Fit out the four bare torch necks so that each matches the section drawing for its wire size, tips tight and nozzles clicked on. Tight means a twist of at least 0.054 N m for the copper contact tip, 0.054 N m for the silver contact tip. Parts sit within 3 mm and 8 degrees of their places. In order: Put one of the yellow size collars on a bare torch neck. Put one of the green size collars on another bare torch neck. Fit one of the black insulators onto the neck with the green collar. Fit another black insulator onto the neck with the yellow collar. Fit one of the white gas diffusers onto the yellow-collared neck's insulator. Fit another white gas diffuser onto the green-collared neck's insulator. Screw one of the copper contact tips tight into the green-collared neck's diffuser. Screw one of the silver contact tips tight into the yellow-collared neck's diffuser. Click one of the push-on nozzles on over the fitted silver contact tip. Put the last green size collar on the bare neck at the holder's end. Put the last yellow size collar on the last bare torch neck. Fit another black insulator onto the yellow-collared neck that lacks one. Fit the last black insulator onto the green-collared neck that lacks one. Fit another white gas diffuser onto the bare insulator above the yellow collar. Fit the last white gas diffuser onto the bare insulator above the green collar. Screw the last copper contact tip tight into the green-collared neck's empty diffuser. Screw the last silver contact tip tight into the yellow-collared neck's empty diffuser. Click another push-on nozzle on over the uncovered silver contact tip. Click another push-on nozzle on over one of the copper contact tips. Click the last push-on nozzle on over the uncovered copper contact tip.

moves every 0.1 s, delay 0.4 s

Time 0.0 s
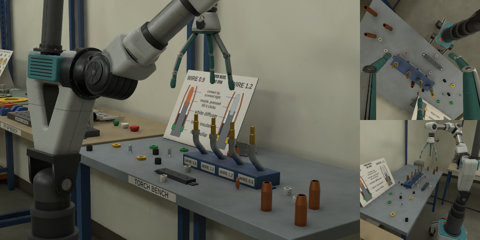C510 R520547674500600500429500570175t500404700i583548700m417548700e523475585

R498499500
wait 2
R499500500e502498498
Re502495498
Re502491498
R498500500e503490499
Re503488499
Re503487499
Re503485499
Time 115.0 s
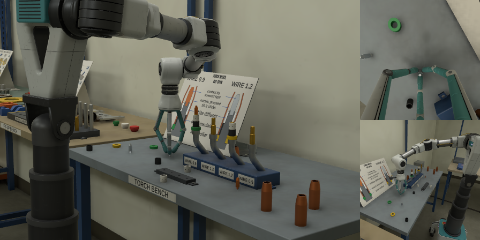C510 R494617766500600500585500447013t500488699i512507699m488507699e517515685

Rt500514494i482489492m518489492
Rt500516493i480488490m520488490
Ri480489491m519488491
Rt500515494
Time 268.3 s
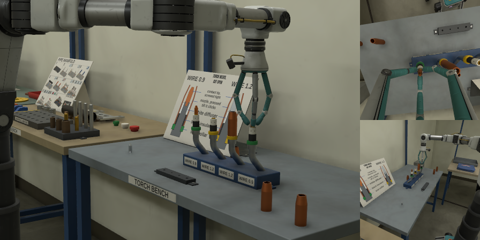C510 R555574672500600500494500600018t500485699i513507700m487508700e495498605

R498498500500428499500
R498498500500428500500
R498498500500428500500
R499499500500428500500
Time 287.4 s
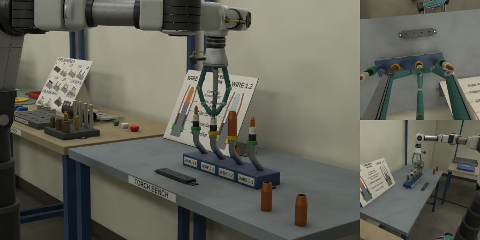C510 R529573708499600508501492600006t500492699i508504699m492505699e499498619

hold
R498498500
hold
hold
hold
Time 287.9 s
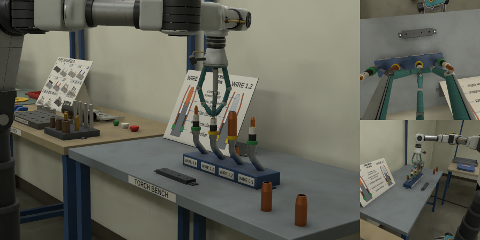C510 R529573708499600508501492600006t500492699i508505699m492505699e499498619

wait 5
R498497500t500507498i488494496m512492495
R498496500t500501500i499499500m501499500
R498495500500499500500t500499500i501500500m499500500
R498496500500495500500t500499500i501501500m499501500
R498497500500475498500t500498499i501501499m499501499
R498499500500453496500t500498499i502501499m499501499
R498499500500437495500t500497500i503501500m498501500
R499499501500431495500i502501500m498501500
R499499501500429495500m499501500
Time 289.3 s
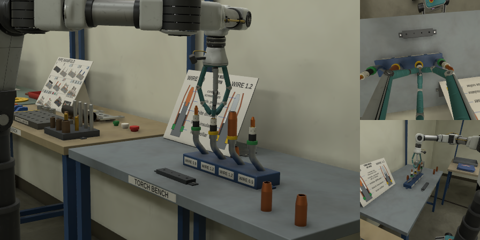C510 R528573708499600508499492600010t500490699i510505700m489506700e499498619

R499499501500428495500t500499500e500500501
R498499500500428495500t500498500i501501500
R498499500500428495500
R498499500499428495500m499500500
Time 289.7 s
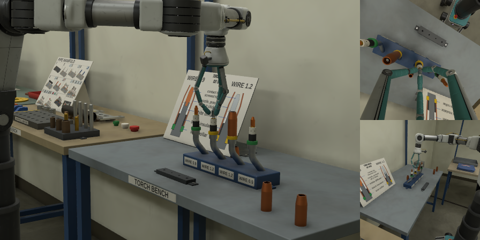C510 R528573708499600507437494578015t500487699i512507699m488507699e499499619

R499499501499428496500e501498504
R499499501499429496500
R499499501500429496500
R498498500500428497500
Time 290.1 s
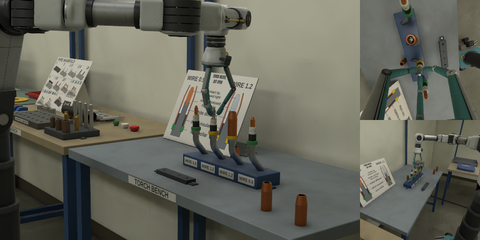C510 R528573708499600506400499500017t500485699i513507699m487508699e500499620

R498498500500428497500
R498499500499428497500
R498499501499428497500e500498501
R498499501499428498500
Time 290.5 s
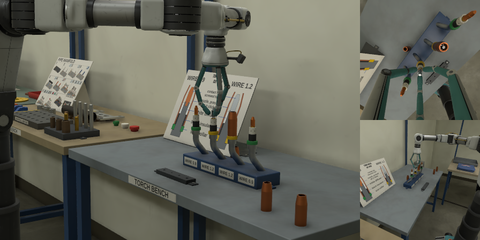C510 R529573709499600504436503423018t500484699i513508699m486508699e500498621

R498498501499428498500
R498499500499428498500
R498499500499428499500
R499498500499428499500
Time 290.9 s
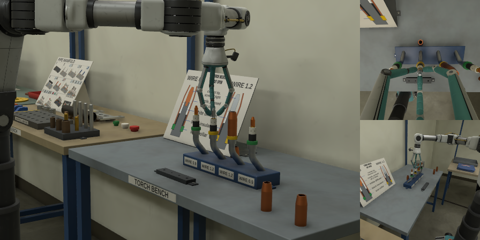C510 R529573709500600503520503402018t500484699i513508699m486508699e500498622

R499498500499428499500t500502500i499499500m502499500
R499498500499428499500t500504500i497498500m504498500e500499501
R498499500499432500500t500504500
R498499500499453500500t500504500i497498500m504498500
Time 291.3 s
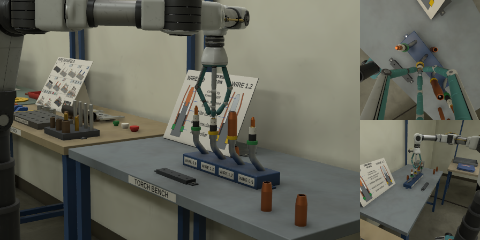C510 R528573709500600501588501453018t500484699i513508699m486508699e500498623

R498499500500476500500t500504500i497498500m503498500
Rt500504500i497498500m499500500
Rt500499500i496498500
Rt500505498i494497498m508496497
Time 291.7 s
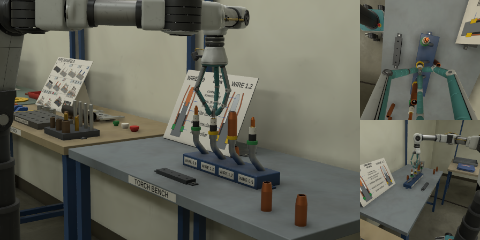C510 R529573709500600500592500538012t500488699i511506699m490506699e500498624

R499499500500504500500t500510496i489494495m513493495
R499499500500525500500t500509497i491495496m511494496
R499499500500549500500t500510496i489494495m512493495
R499499500500565500500t500511496i487493494m513492495e500498499
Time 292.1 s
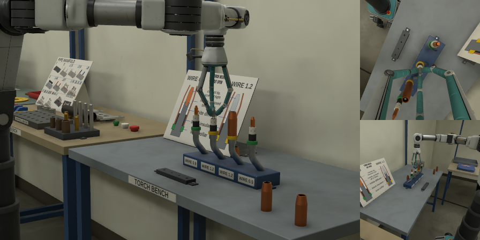C510 R528573709500600500582500557009t500490700i509505700m489506699e500498624

R499499500500570500500t500512495i486492493m514491494
R499498500500572500500t500513495i484491493m516489493
R498498500500572500500t500515494i482490492m517488492
R498498500500572500500t500516494i481490491m518488491
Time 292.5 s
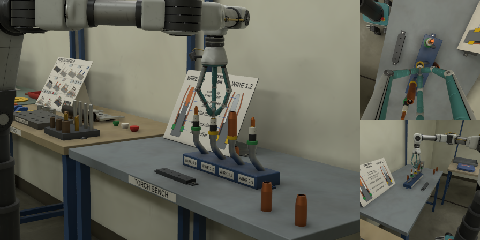C510 R529573709500600500594500533007t500490699i509504699m492505699e500498624

R498498500500572500500
R498498500500572500500
R498498500500572500500e500500500
R498498500500572500500
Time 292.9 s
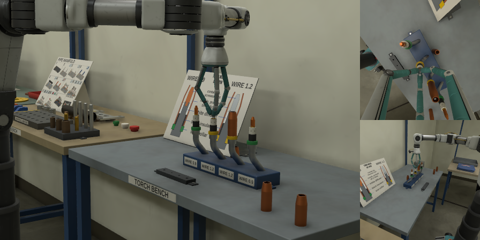C510 R529573709500600500586500449006t500491699i508504699m492505699e500498624

R498498500500573500500
R498498500500573500500
R498498500499572500500m518487492
R498498500499572500500e500498500
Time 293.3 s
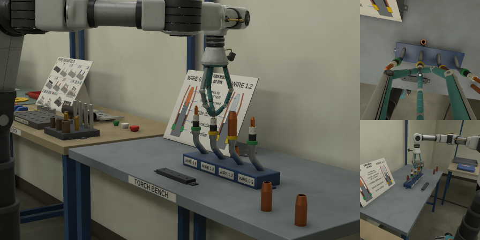C510 R529573709500600500515500401006t500491699i508504699m492505699e500498624

R498498500500572500500
R498498500500572500500
R498498500500572500500
R498498500500572500500
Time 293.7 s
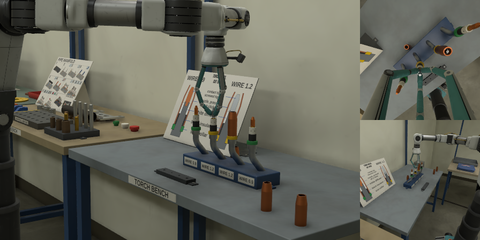C510 R529573709500600500432500427006t500491699i508504699m492505699e500499624

R498498501500572500500
R499498500500573500500i481489491m517486491e500500500
R499498500500573500500
R499498500500572500500
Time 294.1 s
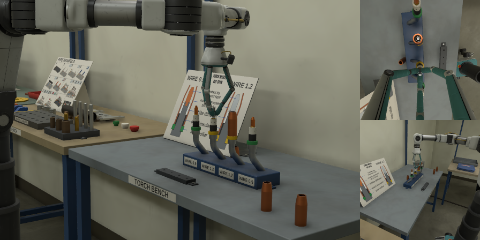C510 R529573709500600500400500506006t500491699i508504699m492505699e500498624

R499499500500568500500t500511496i485492494m513489494
R499498500500548500500t500504499i495497498m504496498
R499498500500525500500t500499500i500501500m499500500
Rt500499500i501501500m499501500
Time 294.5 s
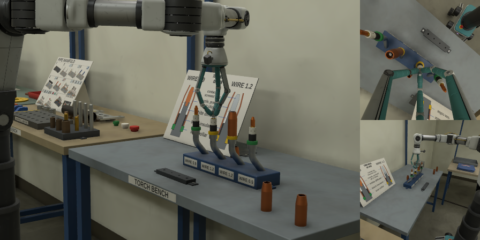C510 R529573709500600500442500582006t500491699i508504699m492505699e500498624

R498499500t500499500i501501500m498501500
Rt500498500i501501500m498501500
Ri501502500m498501500
hold
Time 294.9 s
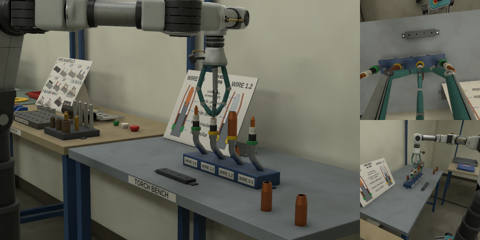C510 R529573709500600500502500600008t500490699i510504699m491505699e500499624

R498498500500496500500t500498500i502501500m498501500
R498498500500477500500i502501500
R498498500500455500500t500498500e500499500
R499499500500440500500
R499499500500435500500i500501500m499500500
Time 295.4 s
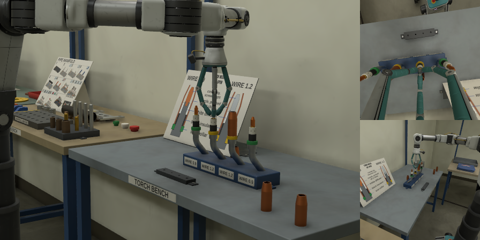C510 R529574709500600500503500600014t500487699i512506699m489507699e500499624

R498499500500433499500
R498499500500433499500
R498498500500433499500e500499499
R498498500500433500500
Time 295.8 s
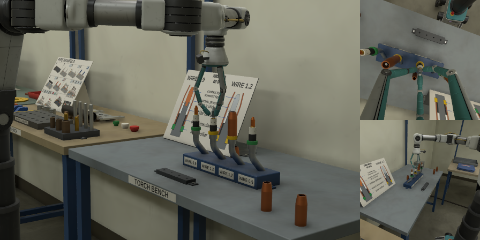C510 R529573709500600500451500587018t500485699i514507699m487508699e500498624

R499498500500432500500
R499499500500432500500
R499499500500433500500
R498499500500433499500e500499499
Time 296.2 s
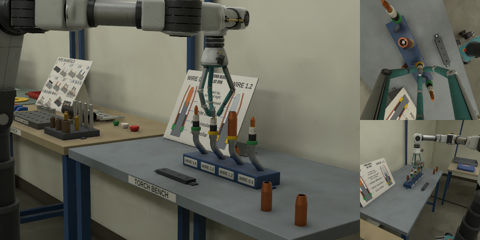C510 R529574709500600500403500524018t500485699i513508699m486508699e500499624

R498498500500433499500
R498498500500433499500
R498498500500433500500
R498499500500433500500
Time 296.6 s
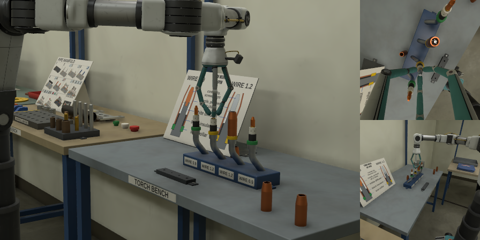C510 R529574709500600500417500444018t500485699i513508699m486508699e500499624

R498499500500433500500
R498499500500432500500e500499500
R499498500500432500500
R499498500500433500500
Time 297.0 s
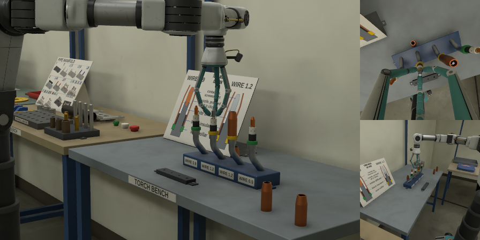C510 R529573709500600500485500401018t500485699i513508699m486508699e500498624

R499499500500433500500
R498499500500433500500
R498498500500433500500
R498498500500433500500t500502500i498499500m502499500e500497499
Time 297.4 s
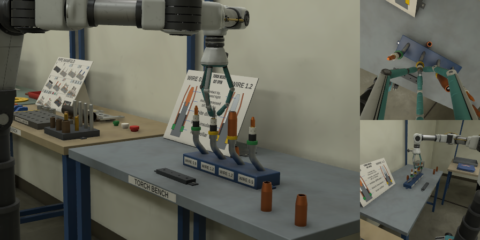C510 R529573709500600500563500423018t500485699i513508699m486508699e500498624

R498498500500433500500t500504500i496498500m504498500
R499498500500436500500
R499498500500455500500t500504500i496498500m504498500
Rt500504500i496497500m504498500
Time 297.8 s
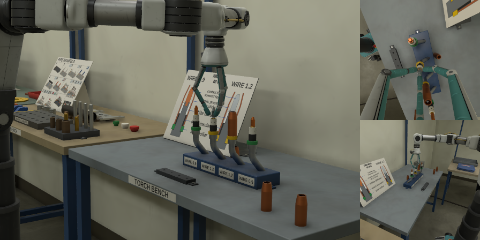C510 R529573709500600500600500494018t500485699i513508699m486508699e500499624

R498499500t500499500
Rt500503499i496497498m504498498
Rt500510496i488493494m512493494
Rt500516494i482489491m519489491
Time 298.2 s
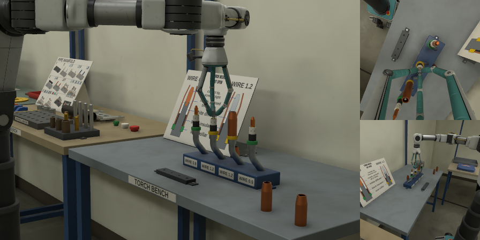C510 R529573709500600500581500558009t500489699i509506699m490505699e500498624

Rt500516494i481488491m520489491
R498498500500513500500
R498498500500537500500
R498498500500558500500
R498498500500568500500
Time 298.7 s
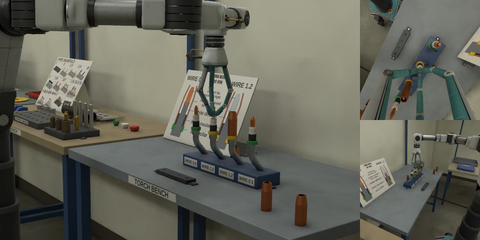C510 R529574709500600500580500560006t500490699i508505699m492504699e500498624

R498498500500571499500
R498498500500572499500e500499499
R498499500500572500500
R499498500500572500500
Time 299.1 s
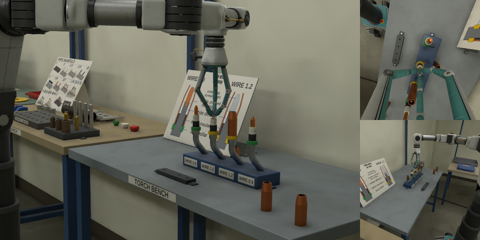C510 R529574709500600500596500528006t500491698i508505699m492505699e500498624

R499498500500572500500
R498498500500572500500
R498499500500573500500e500500500
R498499500500573500500
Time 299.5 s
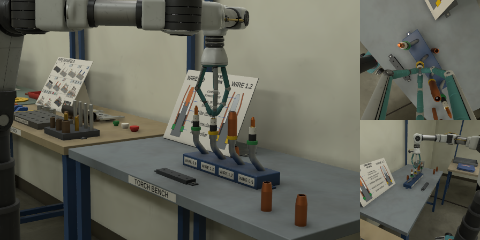C510 R529574709500600500583500444006t500491698i508505699m492505699e500498624

R498498500500572499500
R498499500500572499500
R499499500500572500500t500514495i480489491m518487491
R499498500500572500500e500500500
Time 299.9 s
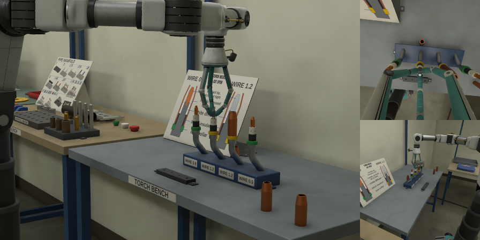C510 R529574709500600500508500400006t500491698i508505699m492505699e500498624

R499498501500572500500
R499498501500572500500
R498499500500573500500
R499499500500573500500e500500500
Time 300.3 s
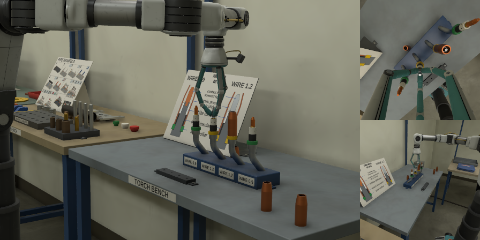C510 R529574709500600500428500431006t500491698i508505699m492505699e500499624

R499499500500572500500
R499498500500572500500
R499498500500572500500
R499499500500572500500
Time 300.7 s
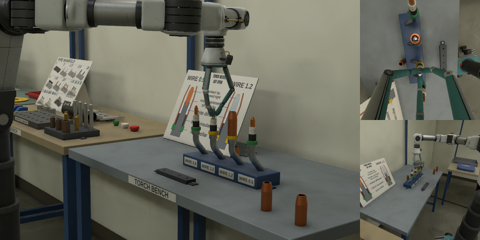C510 R529574709500600500401500513006t500491699i507505699m492505699e500499624

R499499500500559500500t500507498i490494496m510494496e500498499
R499498500500536500500t500501500i499500500m500500501
Rt500499500i501501500m499500500
Rt500499500i501501500m498500500
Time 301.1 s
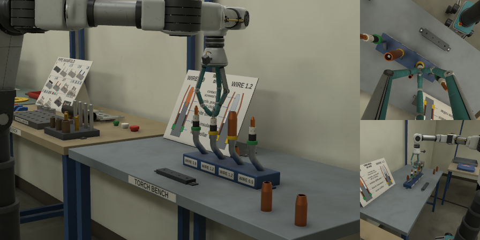C510 R529574709500600500447500585006t500491699i508505699m492505699e500499624

R498499500t500498499i501501499m498501499
Rt500497500i501501500m498501500
Rt500498500i501501500m498501500
Ri502501500m498501500
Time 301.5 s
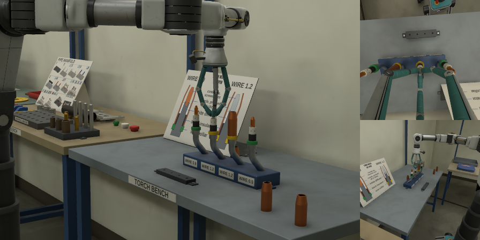C510 R529574709500600500498500600009t500489699i509506700m491506700e500498624

R498499500500487500500t500499500i502501500
R498499500500463500500i502501500
R498498500500443500500t500498500
R499498500500432500500t500499501m499501501
R499498500500429499500
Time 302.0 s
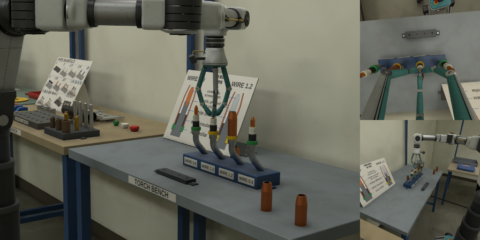C510 R529574709500600500498500600014t500486699i511507699m488507699e500498624

R498499500500428499500
R498499500500428500500
R498499500500427500500e500499500
R498499500500427500500
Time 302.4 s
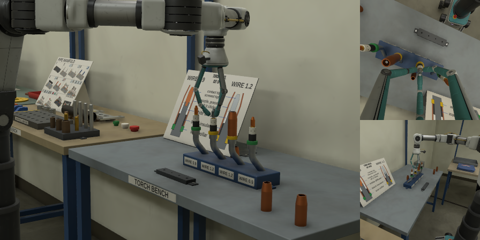C510 R529574709500600500444500583018t500485699i513508699m487507699e500498624

R498498500500428499500
R498498500500428500500
R499498500500428500500
R499499500500428500500
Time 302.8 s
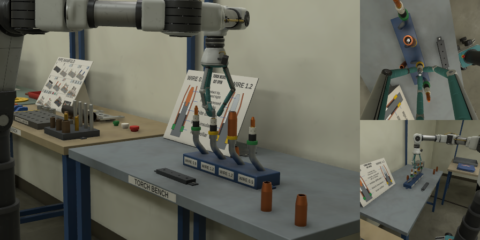C510 R529574709500600500400500509018t500485700i513508699m486508700e500499624

R499499500500428500500e500500500
R498499500500428500500
R498498500500427500500
R498499500501427500500
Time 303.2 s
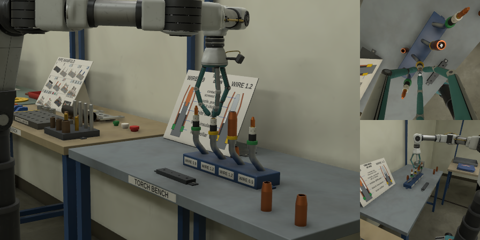C510 R529574709500600500431500428018t500485700i513508699m486508700e500499624

R498498500501428500500e500498498
R498498500500428500500
R499498500500428499500
R498498500500428500500
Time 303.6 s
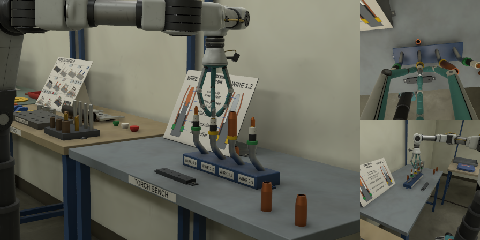C510 R529574709500600500512500401018t500485700i513508699m486508700e500498624

R499499500500428500500
R498499500500428500500t500506500i496497500m505497500
R498499500500427500500
R498498500500441500500t500506500m505497500e500499500
